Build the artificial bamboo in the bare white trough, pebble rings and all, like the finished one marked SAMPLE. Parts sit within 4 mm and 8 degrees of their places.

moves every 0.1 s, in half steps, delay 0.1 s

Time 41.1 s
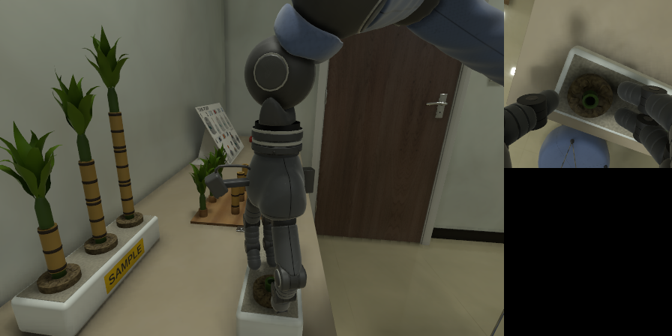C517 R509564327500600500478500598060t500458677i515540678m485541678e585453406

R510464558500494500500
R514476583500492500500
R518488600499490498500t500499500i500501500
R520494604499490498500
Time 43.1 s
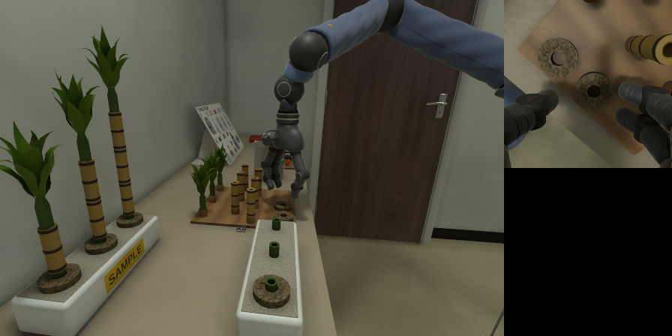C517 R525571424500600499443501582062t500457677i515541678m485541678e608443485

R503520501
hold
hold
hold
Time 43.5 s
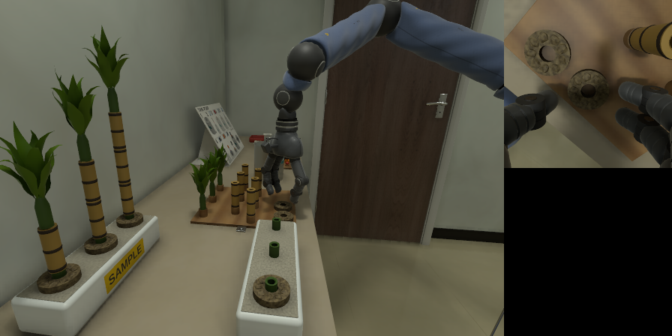C517 R525575426501600500442500582062t500457677i515541678m485541678e607445487

R502516499
R503536497
R503542497
R501532497
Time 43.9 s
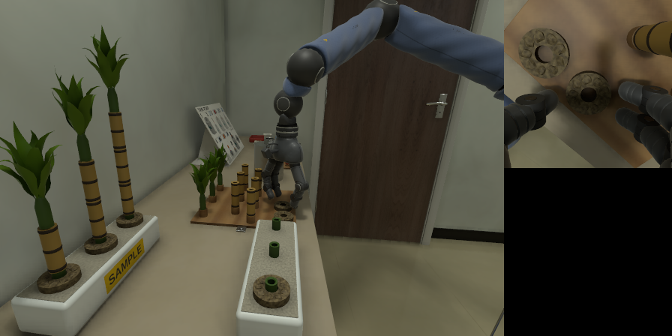C517 R525581426501600500442500582062t500457677i515541678m485541678e605449487

R502518499
hold
hold
Rt500504500i500496500m500496500
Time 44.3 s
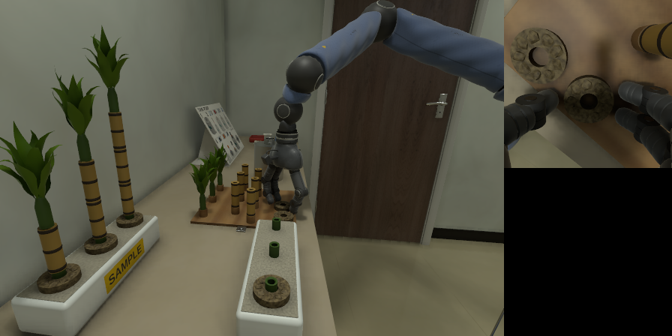C517 R525583426500600500442500582060t500458677i515541678m485540678e605450487

Rt500505500i500495500m500495500
hold
Rt500505500i500495500m500495500
Rt500505500i500495500m500495500
Rt500505500
Rt500505500i500495500m500495500
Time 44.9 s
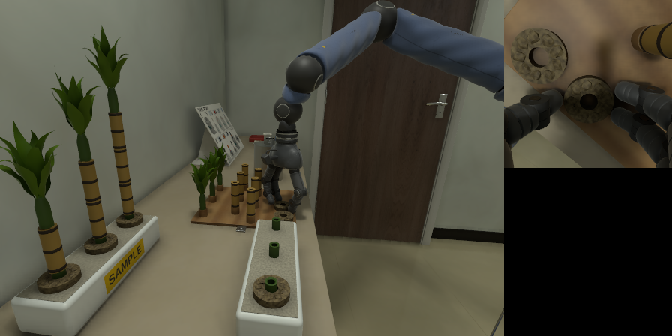C517 R525583426500600500442500582050t500463677i515536678m485535678e605450487

Rt500506500i500495500m500495500
hold
Rt500501499i500495500m500501500
Rt500504499i500498500m500498500
Rt500508498i500495499m500495499
Rt500513497i500493498m500492498
Rt500513497i500492498m500491498
Ri500491498m500490498
R504498499t500512497m500491498
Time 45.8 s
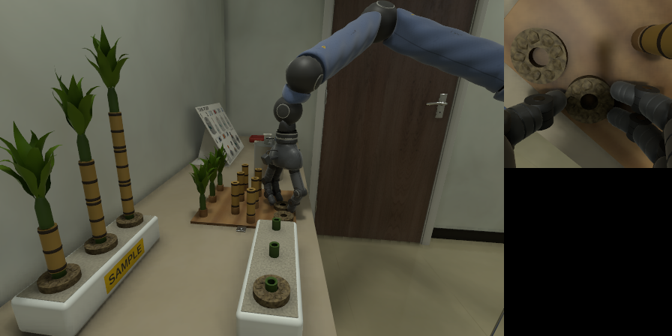C517 R525583426500600500442500582044t500466676i515532678m485532678e605450487

R504492499
R503476497
R501458493500502500500
R500444474500506500500
R501442448500510500500
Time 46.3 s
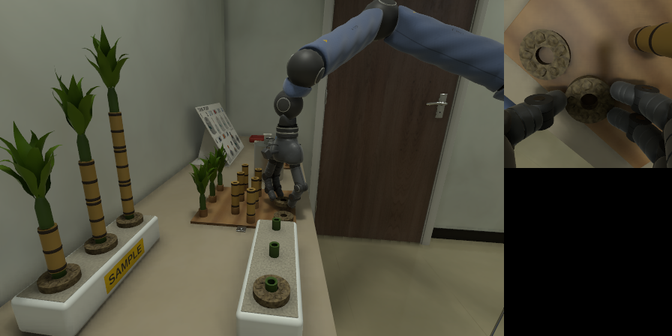C517 R525578425500600500443500582044t500466676i515532678m485532678e606448487

R501446422500512500500e487476451
R500454408500516500500
R500460397500518500500
R500466397500520500500
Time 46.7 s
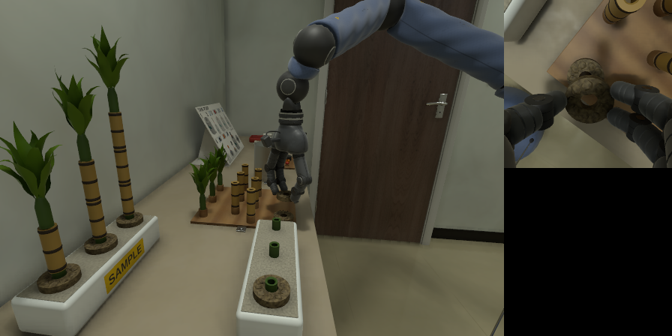C517 R525567406500600500453500588044t500466676i515532678m485532678e603442476

R499468395500520500500
R498470393500520500500
R498476391500520500500
R496480394500520500500
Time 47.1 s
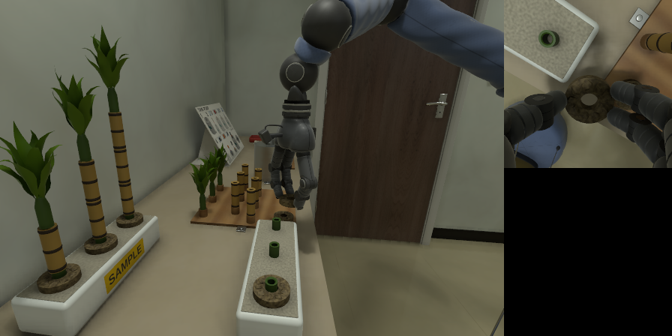C517 R525562384500600500467500594044t500466676i515532678m485532678e597441461

R494486393500520500500
R489490392500520500500e470510415
R488498399500516500500
R485504409501512502500
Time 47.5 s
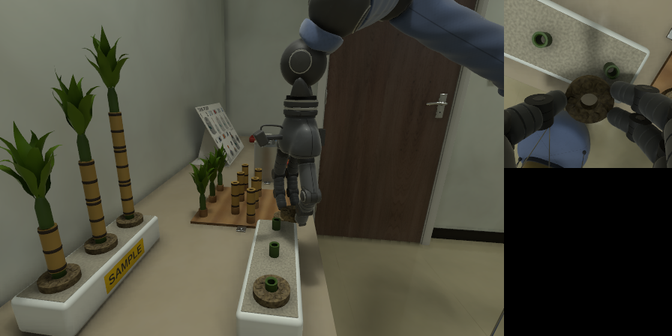C517 R523560362501600500480500598044t500466676i515532678m485532678e591443443

R488508432499508503500
R489506451498506501500
R492502475
hold
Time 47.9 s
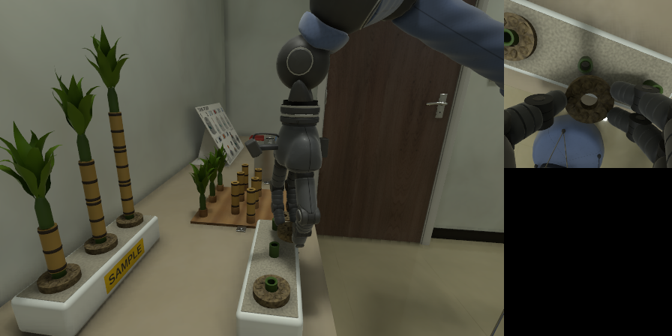C517 R520562351501600500484500599044t500466676i515532678m485532678e588446434

hold
hold
R494496496
R484496493
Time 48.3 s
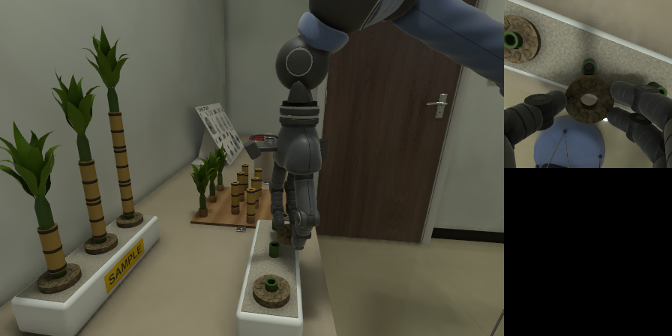C517 R519561351500600500484500599044t500466676i515532678m485532678e588446434

R475498493
R473502491
R475504491501500502500
R479504491
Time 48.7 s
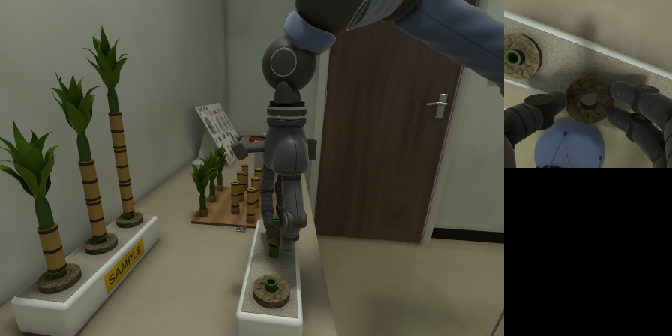C517 R514562350501600500484500599044t500466676i515532678m485532678e587447429

R490506496
R497508497
R501508497
R501506497
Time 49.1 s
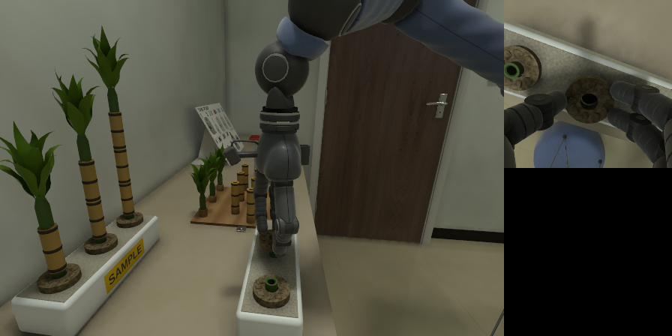C517 R512564349500600500484500599044t500466676i515532678m485532678e586449428

R502504499
R502504499
hold
hold
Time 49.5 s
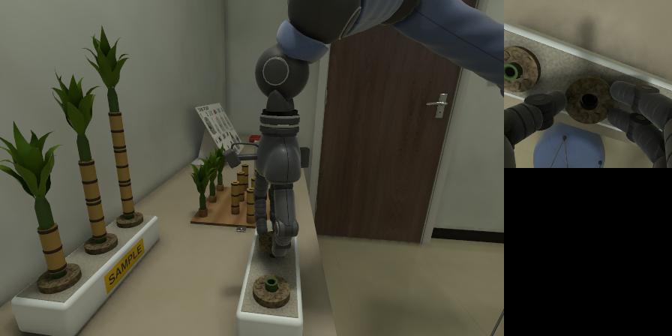C517 R512565349500600500484500599044t500466676i515532678m485532677e586449428

R504502499
hold
hold
R504502500
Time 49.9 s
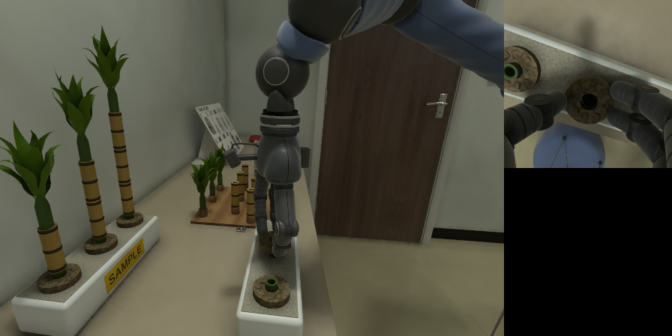C517 R512565349500600500484500599044t500466676i515532678m485532677e586449428

hold
hold
R501498497
hold
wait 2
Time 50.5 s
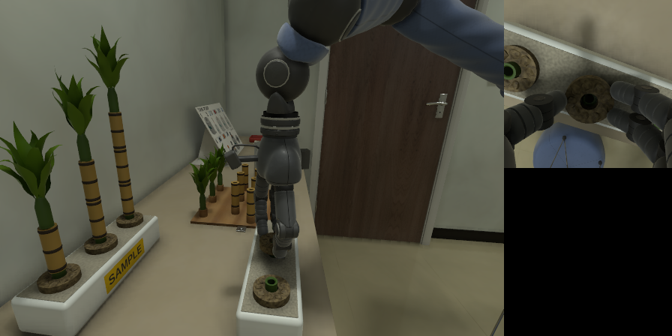C517 R512565350500600500484500599044t500466676i515532678m485532678e586449429

R502504499
R502510499
R502516499
R501516497
R501512497
